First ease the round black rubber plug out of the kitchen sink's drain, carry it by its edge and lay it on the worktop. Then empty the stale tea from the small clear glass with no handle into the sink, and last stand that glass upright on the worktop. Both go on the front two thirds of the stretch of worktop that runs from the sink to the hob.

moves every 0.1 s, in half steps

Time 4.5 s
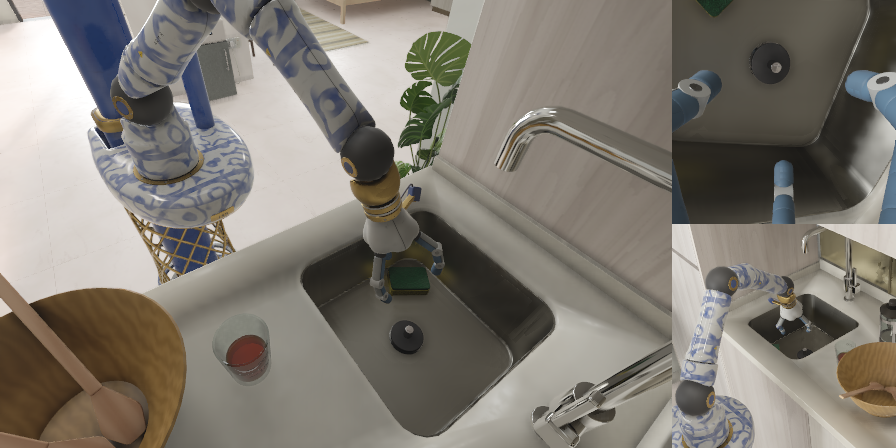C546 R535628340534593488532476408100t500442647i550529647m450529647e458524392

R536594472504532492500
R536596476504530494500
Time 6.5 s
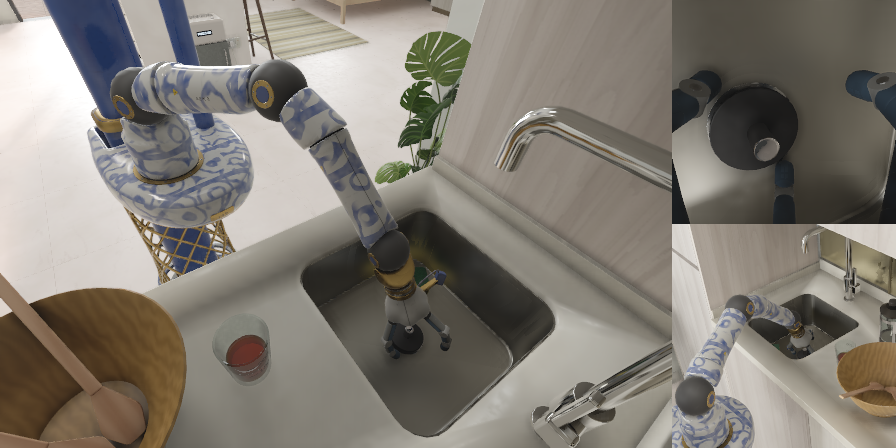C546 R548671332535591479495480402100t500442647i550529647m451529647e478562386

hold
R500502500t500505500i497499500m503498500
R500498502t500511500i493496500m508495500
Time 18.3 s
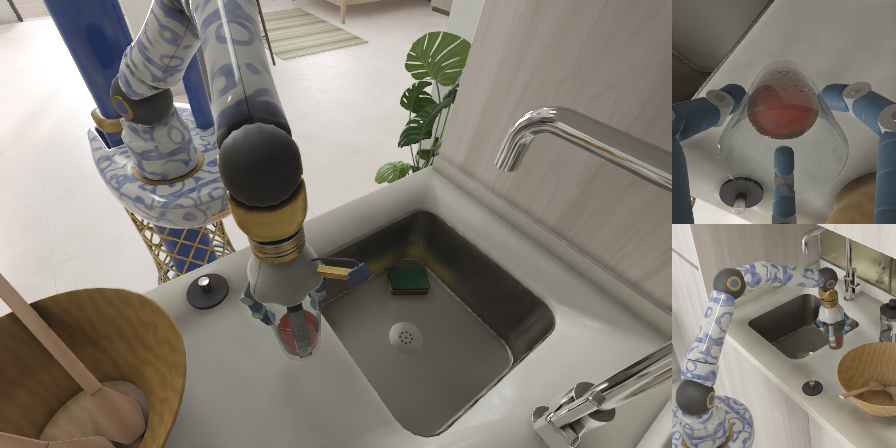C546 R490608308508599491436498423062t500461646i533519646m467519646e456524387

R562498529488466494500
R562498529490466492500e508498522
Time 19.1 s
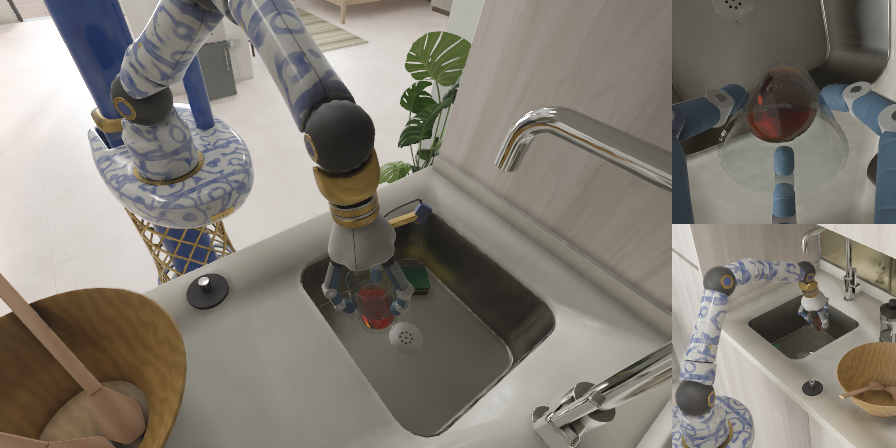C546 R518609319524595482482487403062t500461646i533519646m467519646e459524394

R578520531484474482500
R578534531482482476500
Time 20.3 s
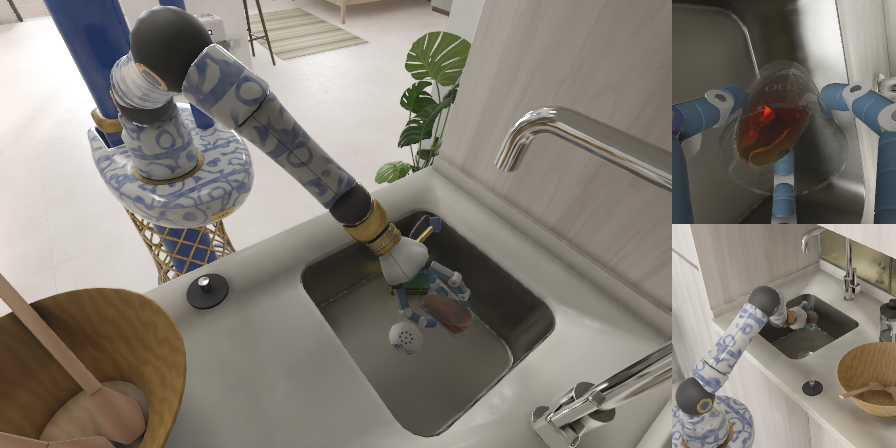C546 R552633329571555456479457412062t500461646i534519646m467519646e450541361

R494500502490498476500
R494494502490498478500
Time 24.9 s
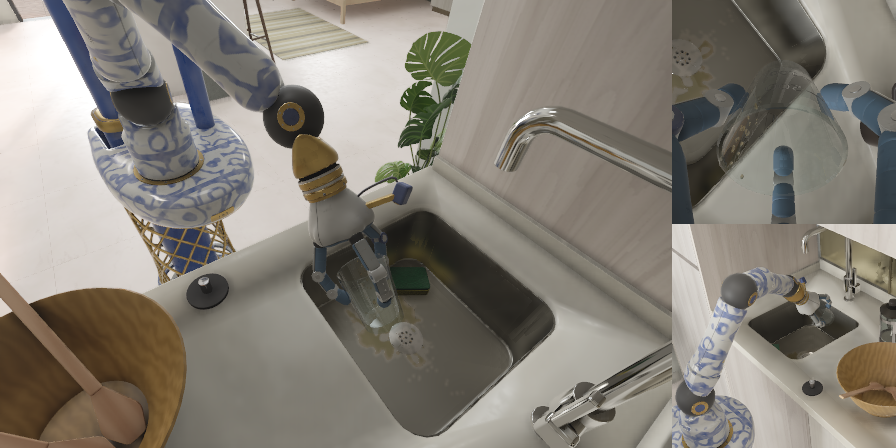C546 R513602316540581457440487421062t500461646i533519646m467519646e423512375

R434508473528520518500
R432510471528522518500
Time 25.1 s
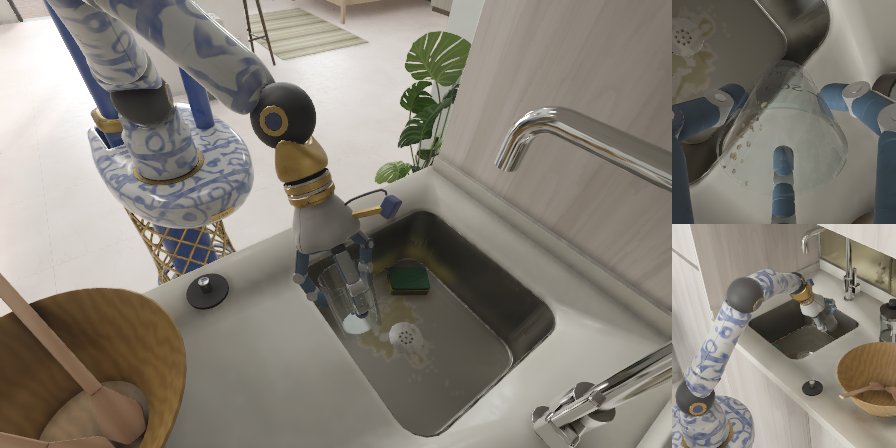C546 R505603314532587463435491424062t500461646i533519646m467519646e420514371

R430510471528522516500
R428510471528522516500
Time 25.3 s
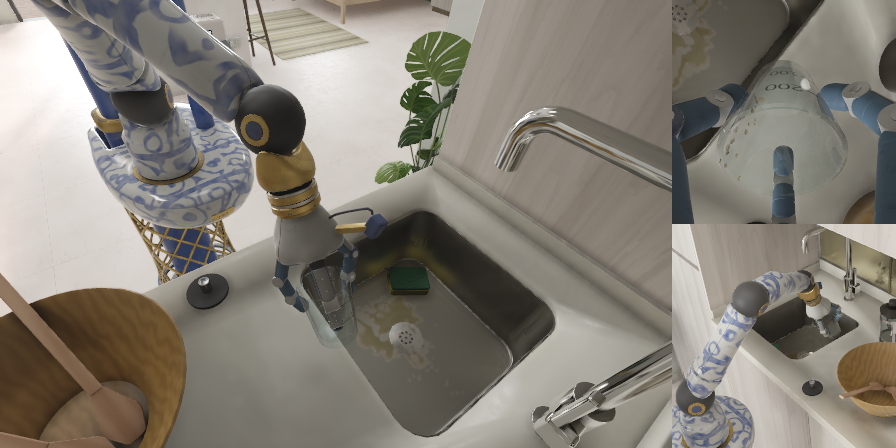C546 R498604311524592470430495429062t500461646i533519646m467519646e417516368

R428512469528522518500
R428514469526522518500
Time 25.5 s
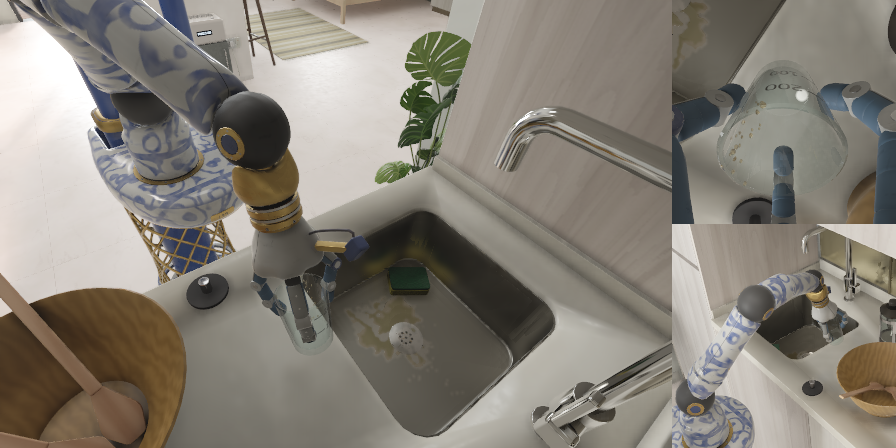C546 R490605308516596478425498434062t500461646i534519646m467519646e415518364

R428514469526520518500
R428514469526520516500
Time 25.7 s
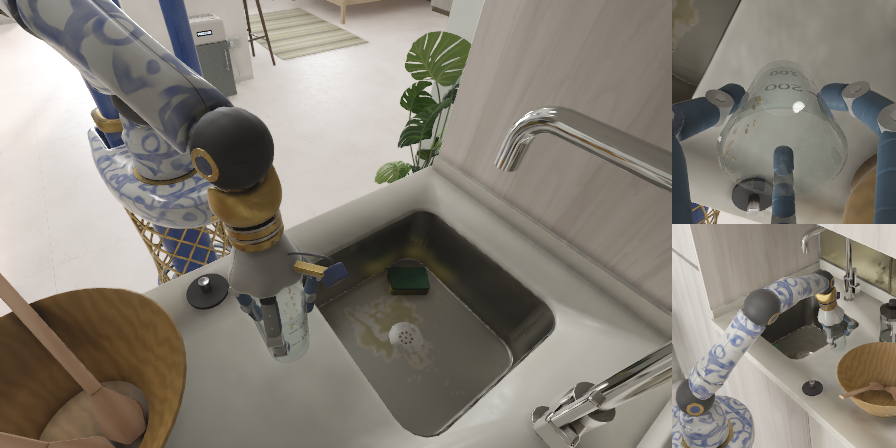C546 R482607306509599486420499440062t500461646i533519646m467519646e414521361

R436520471524520514500e488538458
R452532480518514512500
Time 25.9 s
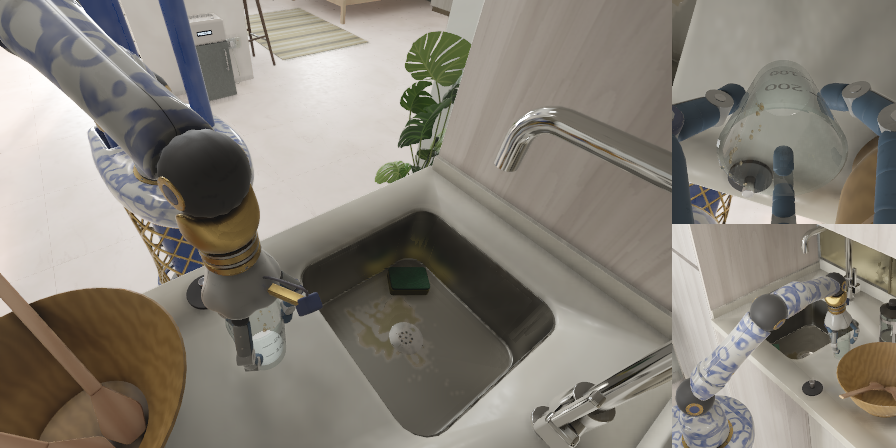C546 R475609303503600495416500446062t500461646i534519646m467519646e412525357

R472540488510508508500
R490534496
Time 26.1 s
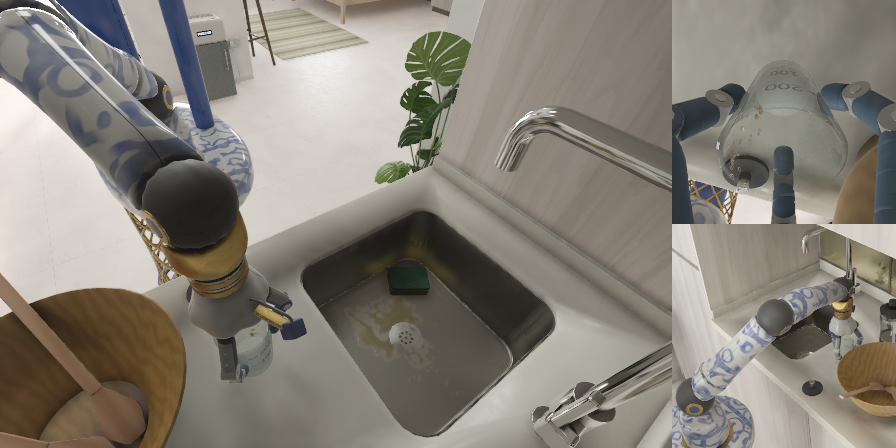C546 R471613302500600500414500449062t500461646i534519646m467519646e412528354

R498524500
hold
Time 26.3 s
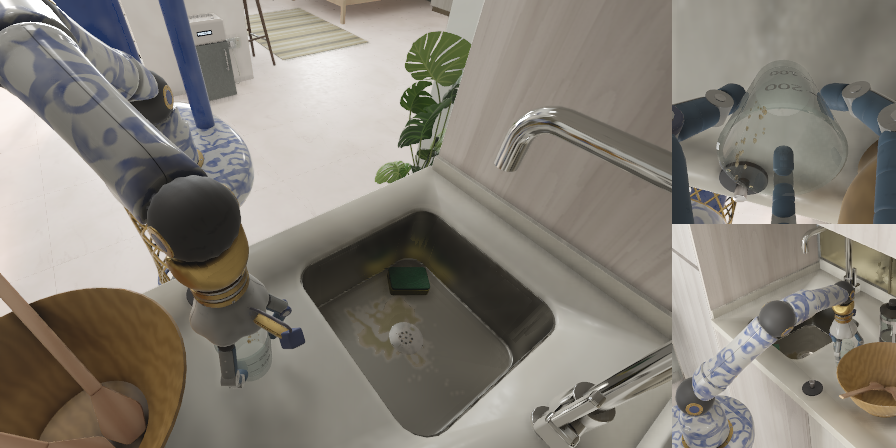C546 R471616302500600500414500449062t500461646i534519646m467519646e412529353

R500502500
hold
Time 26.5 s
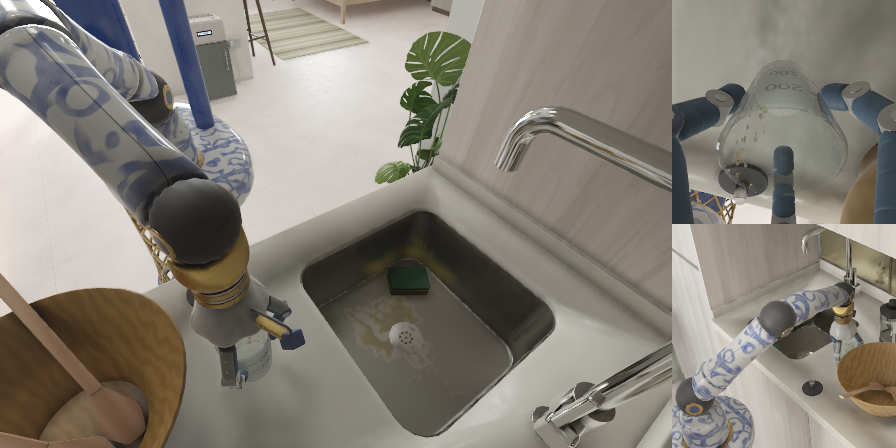C546 R471616302500600500414500449062t500461646i534519646m467519646e412529353

hold
Rt500509498i490492497m510493497
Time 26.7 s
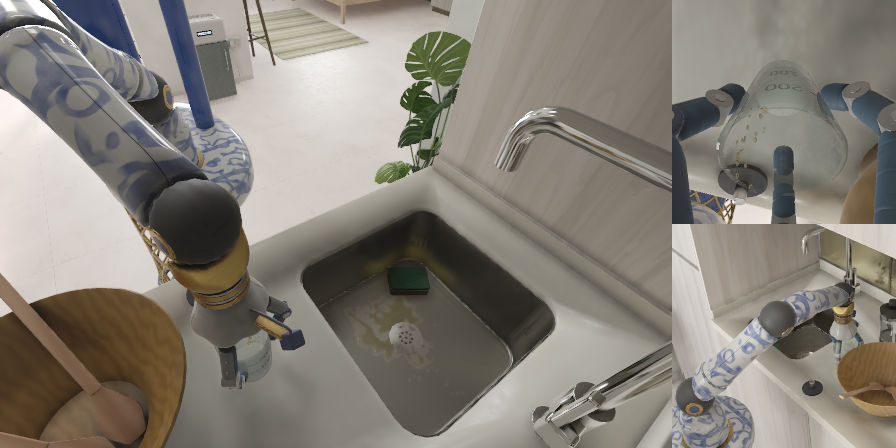C546 R471616302500600500414500449062t500461646i534519646m467519646e412529353

Rt500502500i498498500m503498500
Rt500499500i501500500m499500500
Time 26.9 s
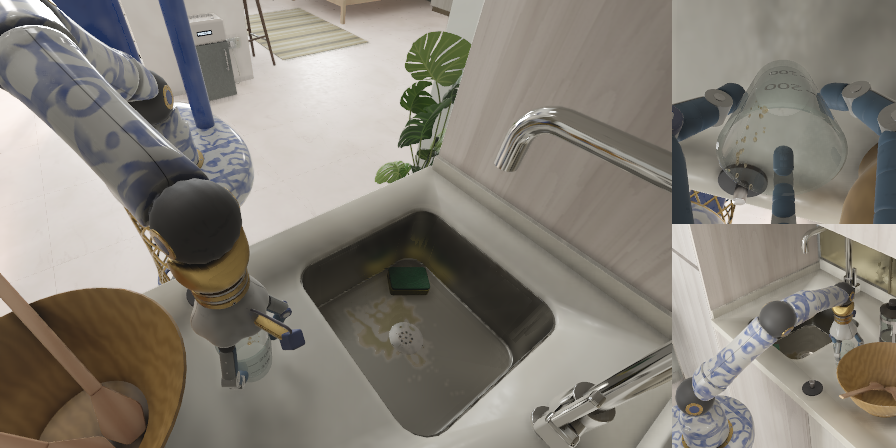C546 R471616302500600500414500449063t500460647i534519646m467519647e412529353

Rt500499500i501501500m499501500
Rt500499500i501501500m498501500
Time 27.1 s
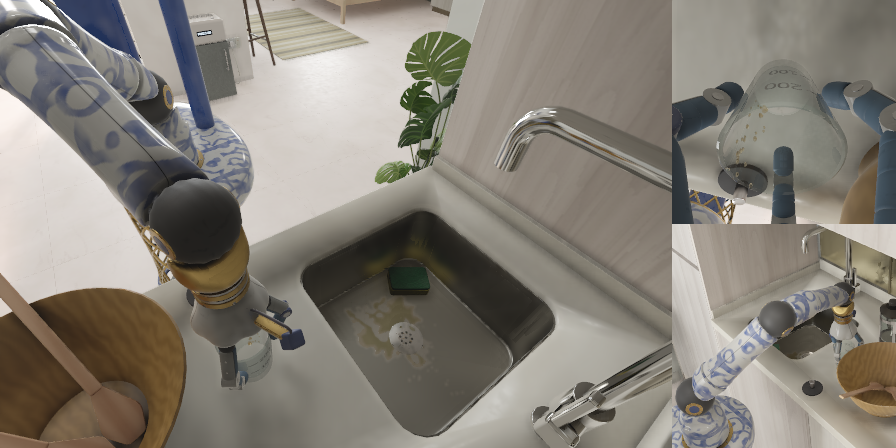C546 R471616302500600500414500449066t500458647i535519647m465519647e412529353

Rt500498500i502501500m498501500
Rt500493500i506504500m494504500
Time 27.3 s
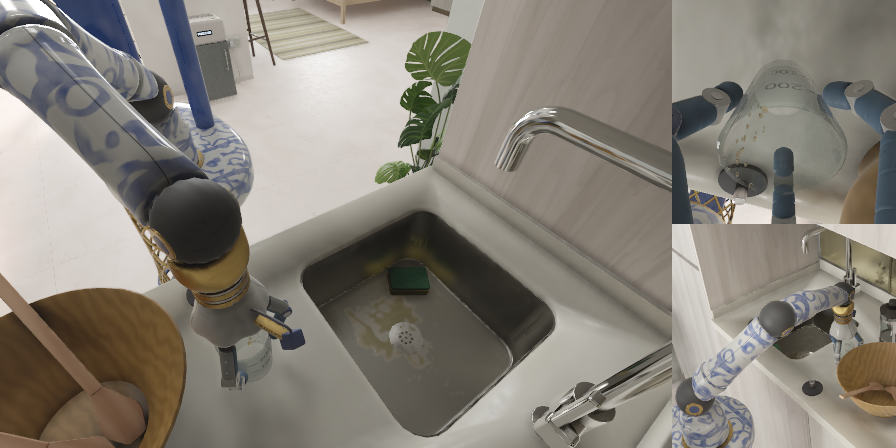C546 R471616302500600500414500449067t500457647i536520647m465520647e412529353

Rt500489500i510506500m490506500
Rt500492500i508505500
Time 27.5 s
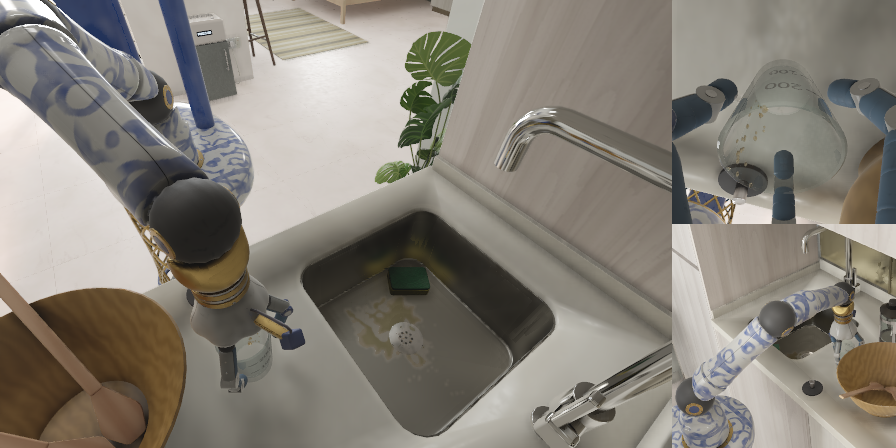C546 R471616302500600500414500449079t500451647i541523647m460523647e412529353

hold
hold
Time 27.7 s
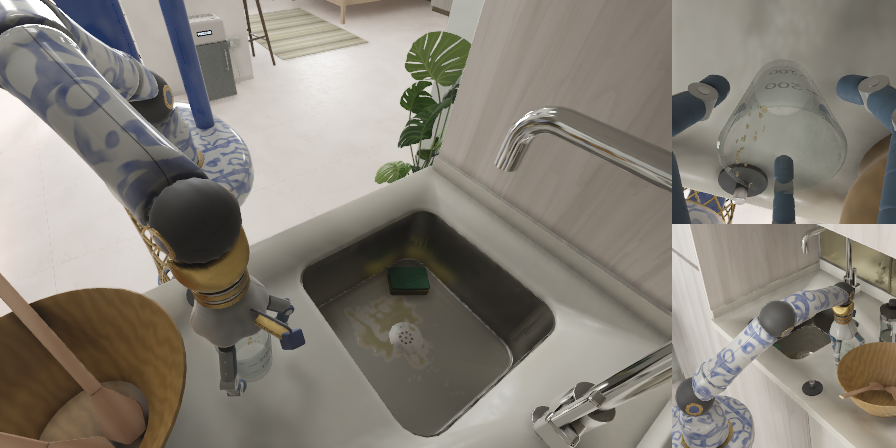C546 R471616302500600500414500449088t500448647i545525647m456525647e412529353

hold
hold
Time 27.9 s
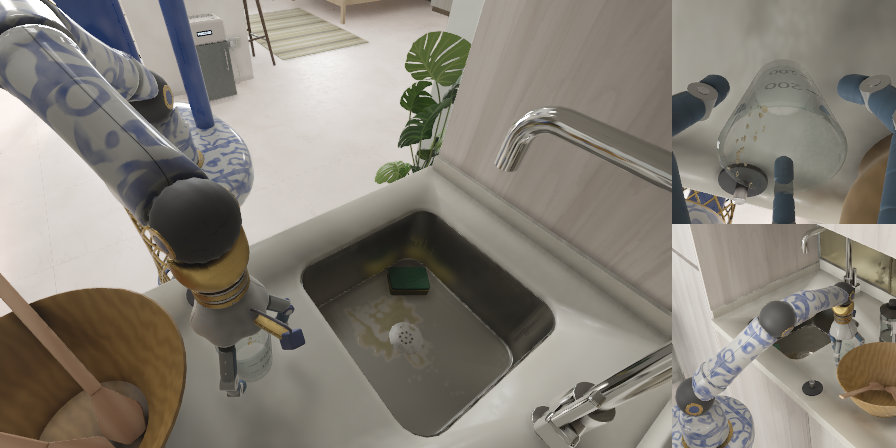C546 R471616302500600500414500449088t500448647i545526647m455526647e412529353

hold
hold
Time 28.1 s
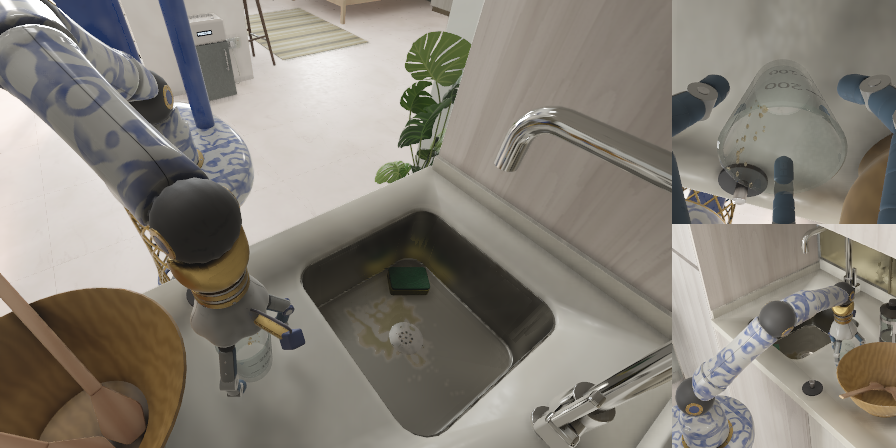C546 R471616302500600500414500449088t500448647i545526647m455526647e412529353

hold
R500494500
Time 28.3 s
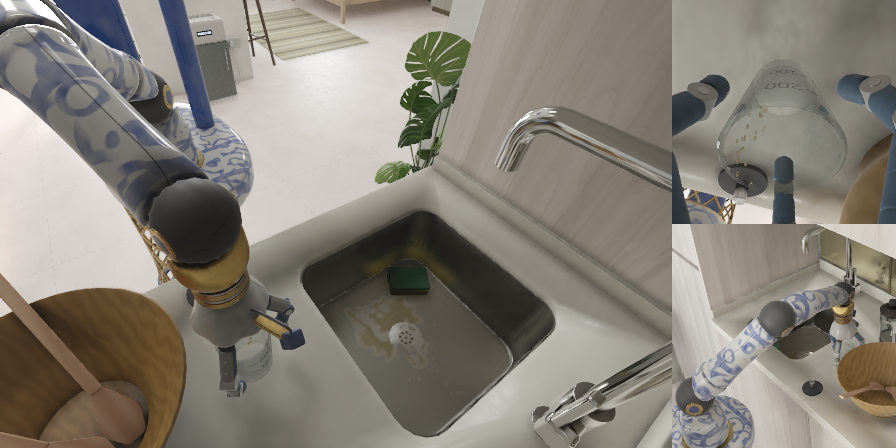C546 R471616302500600500414500449088t500448647i545526647m455526647e412529353

R500480500
R500462500
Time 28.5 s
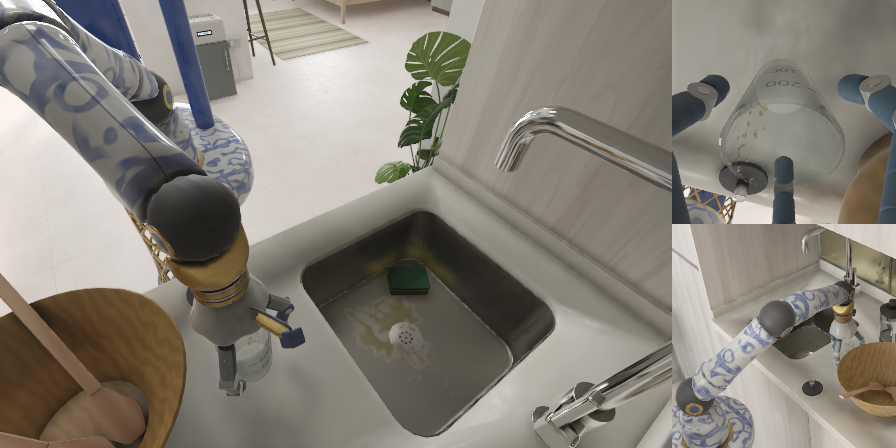C546 R471614302500600500414500449089t500448647i545526647m455526647e412528353

R500442502
R500428500
